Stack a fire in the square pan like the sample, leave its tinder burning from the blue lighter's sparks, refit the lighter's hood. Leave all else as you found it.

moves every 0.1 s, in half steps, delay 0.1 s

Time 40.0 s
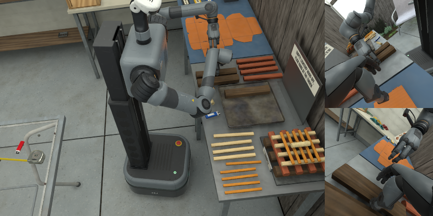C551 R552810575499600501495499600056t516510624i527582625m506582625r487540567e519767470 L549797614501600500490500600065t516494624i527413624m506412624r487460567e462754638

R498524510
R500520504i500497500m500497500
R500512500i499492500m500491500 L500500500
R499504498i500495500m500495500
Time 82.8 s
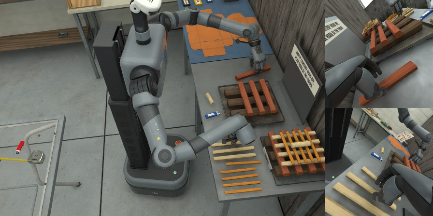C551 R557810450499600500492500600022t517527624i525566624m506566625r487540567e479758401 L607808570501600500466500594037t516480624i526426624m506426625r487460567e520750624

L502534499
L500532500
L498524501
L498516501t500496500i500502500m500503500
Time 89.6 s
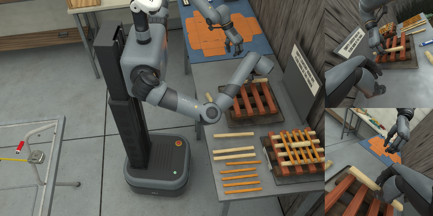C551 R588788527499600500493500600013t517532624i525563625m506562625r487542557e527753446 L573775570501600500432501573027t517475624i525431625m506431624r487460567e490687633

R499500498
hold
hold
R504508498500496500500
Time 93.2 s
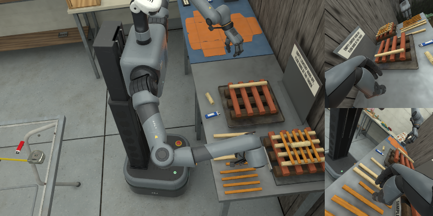C551 R561802419500600500492500600022t517527624i525566625m506566624r487540566e479750397 L573775570501600500432500573027t517475624i525431625m506431624r487460567e490687633

hold
hold
L502498499499500498500
L507496501497498497500e498508505
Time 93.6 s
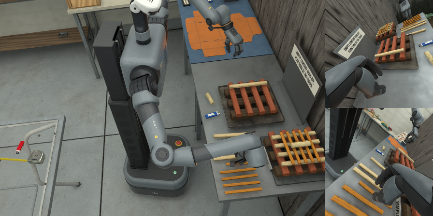C551 R561802419500600500492500600022t517527624i525566625m506566624r487540566e479750397 L573775570501600500432501573027t517475624i525431625m506431624r487460567e490687633

L512494501495496498500e497522512
L518492501492494497500e498532519
L522492501488494497500e499542522
R500500500 L526492495483494497500
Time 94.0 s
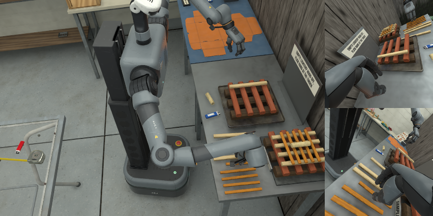C551 R561802419500600500492500600022t517527624i525566625m506566624r487540566e479750397 L576773570503600494429507570027t517475624i525431625m506431624r487460567e490694637

L531496486481494498500
L533498476480496500500e519576522
L533502461478498501500e527580516
L532504441478502501500e544578504
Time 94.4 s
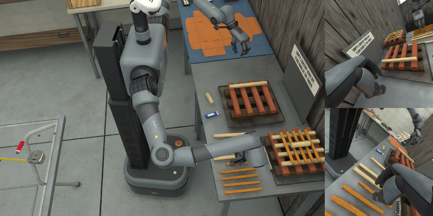C551 R561802419500600500492500600022t517527624i525566625m506566624r487540566e479750397 L582773566504598481427516567027t517475624i525431625m506431624r487460567e492705640

L530510422479506503500e557582494
Re499496498 L526508400481512502500e569584482
L516510378485518505500e582582467
L506508361487522506500e590568452
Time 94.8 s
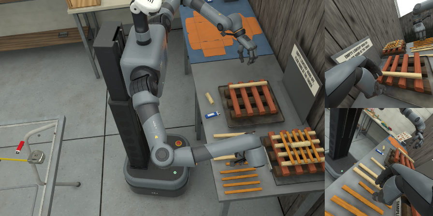C551 R561802419500600500492500600022t517527624i525566625m506566624r487540566e479750397 L588775543498594466432524570027t517475624i525431625m506431624r487460567e508727637

L492508345491526504500e598554435
L477506336498530501500e597538424
L461502335504532498500e594524413
L448504339507534497500e591506401
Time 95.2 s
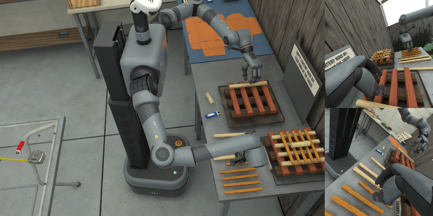C551 R561802419500600500492500600022t517527624i525566625m506566624r487540566e479750397 L584777508488593465448524582027t517475624i525431625m506431624r487460567e529736621

L437506349513536494500e582494396
L431508364516534491500e570488393
L428512381518532487500e556480397
L430516400517530485500e545470402
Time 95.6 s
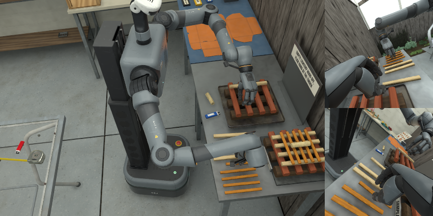C551 R561802419500600500492500600022t517527624i525566625m506566624r487540566e479750397 L571778482486596478470517594027t517475624i525431625m506431624r487460567e542735603

L436518417517526485500e533468414
L444518436517522485500e524470418
L451516452516518486500e516474433
L462514465512514488500e510478445
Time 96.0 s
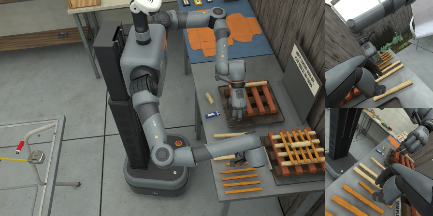C551 R561802419500600500492500600022t517527624i525566625m506566624r487540566e479750397 L557783465495600495491504599027t517475624i525431625m506431624r487460567e550727580

L474512477508510490500e506484460
L485506487506506493500e503488477
L494502496
L499498498500502500500
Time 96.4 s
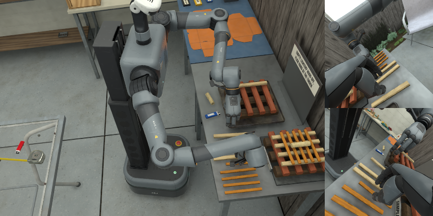C551 R561802419500600500492500600022t517527624i525566625m506566624r487540566e479750397 L553785461500600500496500600027t517475624i525431625m506431624r487460567e551724574

hold
L500500500
hold
L499518503
L500542504500502500500
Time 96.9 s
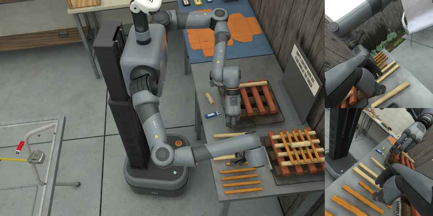C551 R561802419500600500492500600022t517527624i525566625m506566624r487540566e479750397 L553785461500600500497500600027t517475624i525431625m506431624r487460567e551725574

L500560504
L499564503
L500562500
L500560500
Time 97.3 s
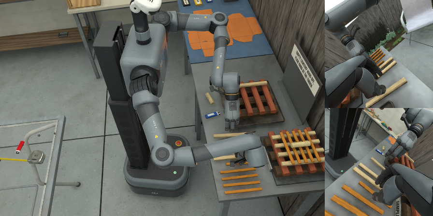C551 R561802419500600500492500600022t517527624i525566625m506566624r487540566e479750397 L553796462500600500498500600027t517475624i525431625m506431624r487460567e550730574

L498558501
L498556501
L500550500e496522491
L500542500
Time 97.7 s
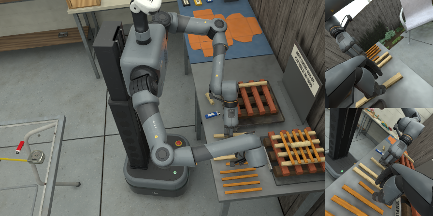C551 R561802419500600500492500600022t517527624i525566625m506566624r487540566e479750397 L553809462500600500498500600027t517475624i525431625m506431624r487460567e549738572

L500528500
L500518500t500499500i500501500m500501500
L500510500t500493500i499507500m500507500
L500506500t500492500i499508500m500508500
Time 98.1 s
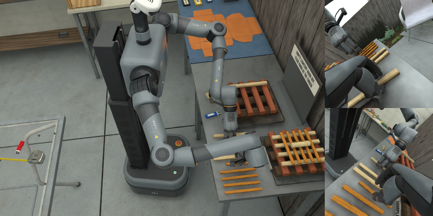C551 R561802419500600500492500600022t517527624i525566625m506566624r487540566e479750397 L553816462500600500498500600026t517474624i525432625m506432624r487460567e548741571

Lt500495499i500502499m500502499r500500499
Lt500500499i500502500m500502500r500500499
Lt500496499i500503500
Lt501492498i500506499m500505499r500500498
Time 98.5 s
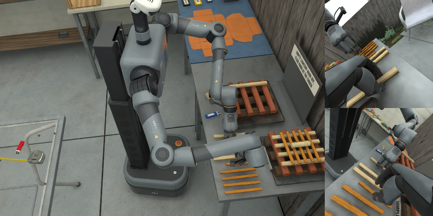C551 R561802419500600500492500600022t517527624i525566625m506566624r487540566e479750397 L553816462500600500498500600017t517469623i525436624m506436624r487460566e548741571

L500496500t501488497i499506498m500506498r500500497
L500490500r500500497
L500472500i500506498r500500497
L498454501r500500497
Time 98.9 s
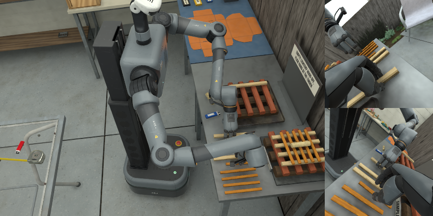C551 R561802419500600500492500600022t517527624i525566625m506566624r487540566e479750397 L553815462500600500498500600014t517468623i525438625m506438625r487460563e548741571

L501434502r500500497
L502418504
L508412516r500499497
L516418535e505444535
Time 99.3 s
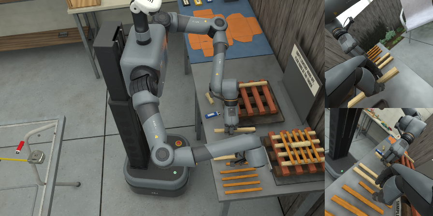C551 R561802419500600500492500600022t517527624i525566625m506566624r487540566e479750397 L554800462500600500498500600014t517468623i525438624m506438625r487460560e550731575

L530438561502498499500e498452558
L543460584r500499499e490462575
L550480598500496500500e482472585
L555486605500496500500
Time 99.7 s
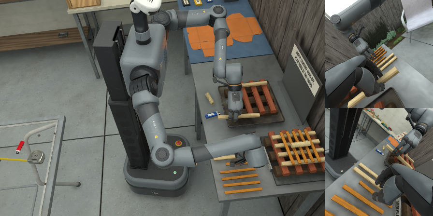C551 R561802419500600500492500600022t517527624i525566625m506566624r487540566e479750397 L561788477501600500496500600014t517468623i525438624m506438625r487458557e548723590

L557492608501496502500
L557492608501496502500
L555492605500496500500
L551494600
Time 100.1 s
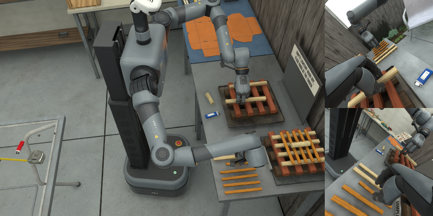C551 R561802419500600500492500600022t517527624i525566625m506566624r487540566e479750397 L573786500500600500493500600014t517468623i525438624m506438625r487458557e541720608

L537504575502498499500e476492538
L523518545e488494517
L510522517e499504503
L504510505
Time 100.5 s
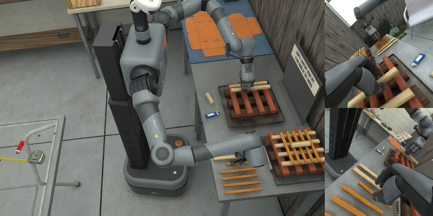C551 R561802419500600500492500600022t517527624i525566625m506566624r487540566e479750397 L580787513501600500492500600013t517468623i525438624m506438625r487458557e538719613

hold
hold
hold
hold
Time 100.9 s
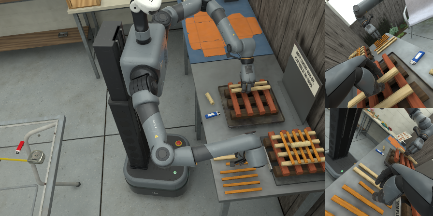C551 R561802419500600500492500600022t517527624i525566625m506566624r487540566e479750397 L580789514501600500492500600013t517468623i525439624m506438625r487458557e538720613

R496504524 L500512500499500498500t502489497m500506497r500499499
R494510553 L500526500500500496500
R491516581502498499500 L501528502
R489520595 L501520502t501492498i500504499m500504498
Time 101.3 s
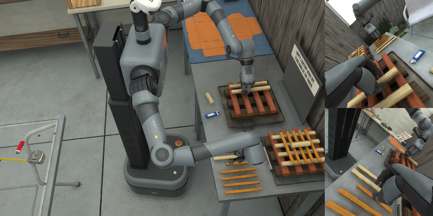C551 R560803426500600500492500600022t517527624i525566625m506566624r487540566e478752398 L580792514502600500492500600013t517469623i525438624m506439624r486457556e538721613

R491526577 L500510500t500497500i500501500m500501500
R494528545 L499504498t500501500i500499500m500499500
R498520519 Lt500501500i500499500m500498500
L500496500t500502500i500498500m500498500
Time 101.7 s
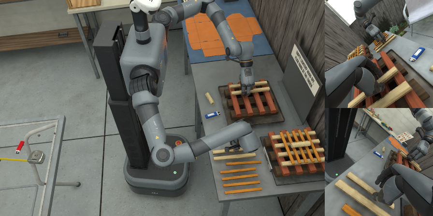C551 R558808440500600501491499600022t517527624i525566625m506566624r487540566e478755399 L580794514503600500492500600015t517470624i525438625m506438624r486457556e538722613

L501472502t500502500i500497500m500497500
L499450507497496499500t500503500i500497500m500497500
L493446538500486500500t500502500i500497500m500497500r500502504
L488454574501476502500r500503506
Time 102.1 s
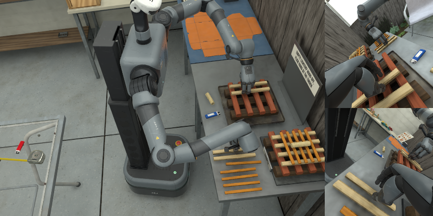C551 R558809441500600501491499600022t517527624i525566625m506566624r487540566e478756399 L581789514503600500491500600021t517472624i525435625m506435624r486457556e537720614

L484466604499466503500t500501500r500503507e422456574
L482476623498458501500m500499500r500501506e401452576
L481478630499456503500r500500504
L480478628501456502500
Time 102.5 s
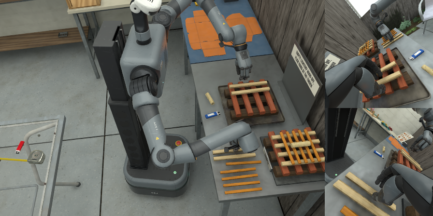C551 R558809441500600501491499600022t517527624i525566625m506566624r487540566e478756399 L578781535502600500467501594024t517474624i525433625m506433624r487460564e521711629

L483480625501458502500r500500501
L484482618501460502500r500500501
L487486592501468502500
L492490563501478502500
